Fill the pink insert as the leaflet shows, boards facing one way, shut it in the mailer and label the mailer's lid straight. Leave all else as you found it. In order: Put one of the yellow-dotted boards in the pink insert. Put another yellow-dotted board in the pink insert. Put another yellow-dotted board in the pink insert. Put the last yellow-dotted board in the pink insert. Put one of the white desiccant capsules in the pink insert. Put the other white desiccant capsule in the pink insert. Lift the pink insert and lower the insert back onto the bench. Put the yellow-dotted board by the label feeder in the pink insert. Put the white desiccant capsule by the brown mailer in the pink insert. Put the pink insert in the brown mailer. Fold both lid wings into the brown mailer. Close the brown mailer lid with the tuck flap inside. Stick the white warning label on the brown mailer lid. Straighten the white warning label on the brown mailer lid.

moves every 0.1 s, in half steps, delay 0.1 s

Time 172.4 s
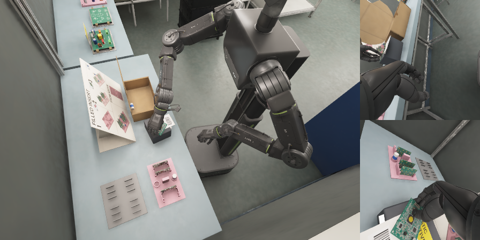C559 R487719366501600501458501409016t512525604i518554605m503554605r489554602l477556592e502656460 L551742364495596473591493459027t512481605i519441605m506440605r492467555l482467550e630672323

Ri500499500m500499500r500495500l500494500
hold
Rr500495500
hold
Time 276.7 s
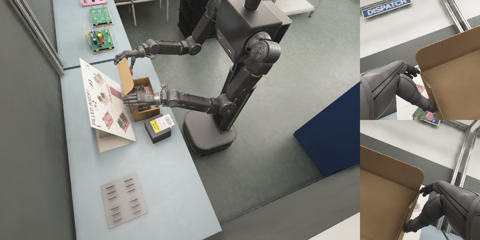C559 R434692449451563440430430483078t514494604i520585605m505585605r492534555l482533550e532702516 L454692393424563516564570531078t514506604i518415605m503415605r489415602l477416588e574700397

R507500493499452494500 L502500512503548495500
R506502499497456496500t501501500 L504500510504546499500t502499501
R504502501498466498500 L506500501504536499500
R503500504498476500500 L501498508504526501500t503498501
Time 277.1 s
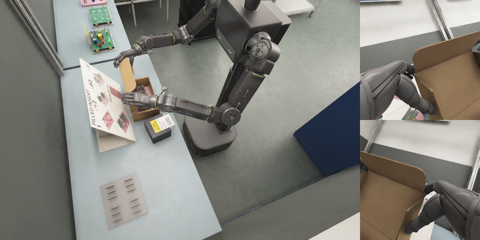C559 R435692446471566430433434465079t512493604i520585605m505585605r492534555l482533550e519693532 L453692397433566535573566515080t511508603i518415605m503415605r489415602l477416588e573687375

R503500504498482500500t502502501 L503500506502520500500t503497501i500501500
R504500501498484500500e478476512 L504502497500514500500
R504498499498484500500 L508502487500512498500i500501500
R504500497498476500500 L509504491502520500500
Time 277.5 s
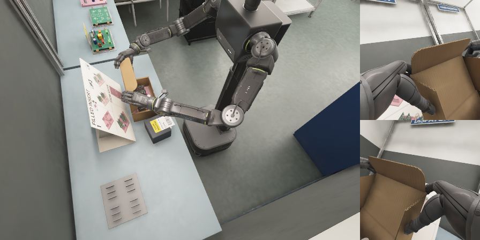C559 R436693447480565427438434458079t512493604i520585605m505585605r492534555l482533550e513687538 L453692398438565545574567506079t513508604i518416605m503415605r489415602l477416588e567666360

R505500495498466500500 L507502503502534500500t501497501
R507500491496458501500t501502501i500499501 L504502510502544502500t501496501
R508498489496454501500i500498501 L502502512500550500500
R509498491496460501500 L504502512500542498500
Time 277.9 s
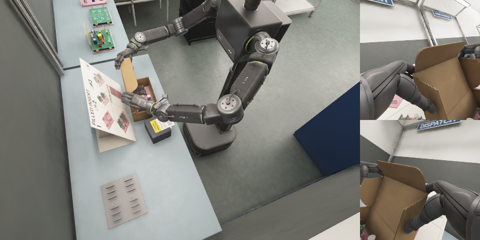C559 R436693446493565424445434449080t513493604i520586605m505585605r492534555l482533550e511686535 L453692397444563554574568497079t514507604i518416605m503415605r489415602l477416588e559648358

Rm500498500 L504502512500528498500t500497501
Rt500510502i500495501m500494500r500500499l500500499 L505502509500514498500
Rt500516503i500492502m500491501r500500497l501500498
Rt500513503i500494502m500494501 Lt500497500
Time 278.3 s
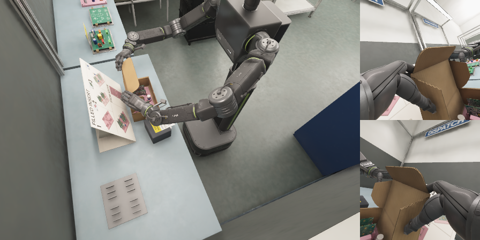C559 R437693445506563423455433441078t513493604i519585605m505583605r492534555l482533550e508684530 L454693398455563563572567484077t514506605i518416605m503415605r489415602l477416588e552643362

Rt500508501i500495501m500497500l501500498 Lt500498500
Rt501501500i500497500m500501500r500500498l500500498 L501500504
Rt501498500i501497500m500502500r500500498l500500498
Rt501497500i501500500m500503500 Lt500497501
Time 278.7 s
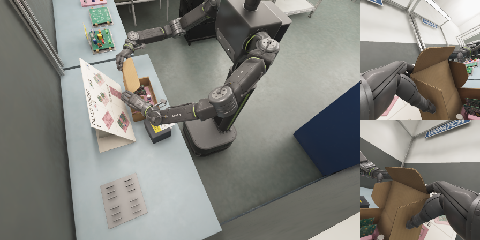C559 R438693445506563423455433441066t512501606i519582606m505577605r492534552l483533548e508684529 L454693398456564563572567483078t513506604i518416605m503415605r489415602l477416588e552643362

R514504502498500510500r500501499l500501499 L513504508495502509500
R530510508495498523500t501498500i500501500m500502500r500501501l500501500e522520513 L527510516489504520500
R542516510495496533500r500500502l500500501 L540516522482504529500
R548522511496496539500 L544520523479506534500
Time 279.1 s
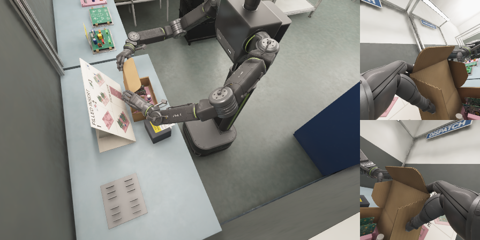C559 R439693445503563422459430442072t512497605i520583606m505580606r492535551l482533546e509685530 L455693399454563562570569481077t513505605i518416605m503415605r489415602l477416588e553644361

R548526511499494543500t502499500r500499502l500500502 L544524523475506534500
R546530511499494543500 L542528522475506534500
R544534509501494542500i500499500m500501500 L540532520473506535500t501499500
R540536510501496542500r500500501 L537534518473506533500t501500500
